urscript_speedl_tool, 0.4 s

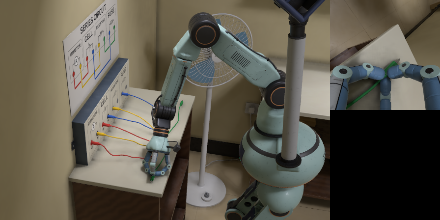R -17 1115 1286, -14 79 -60, -93 -31 -18, 7, tips 0 -9 133, 11 6 133, -10 7 133. Base. Camera 1122, 1 54 84, 100 -2 0

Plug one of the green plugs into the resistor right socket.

speedl(in_tool([0.014, 0.008, -0.021, 0.00, 0.00, 0.00]), a=5)
rq_move(255)
set_thumb([0.000, 0.010, -0.005])
set_index([-0.007, -0.006, -0.004])
set_middle([0.010, -0.006, -0.004])
set_base([0.000, 0.000, 0.000])
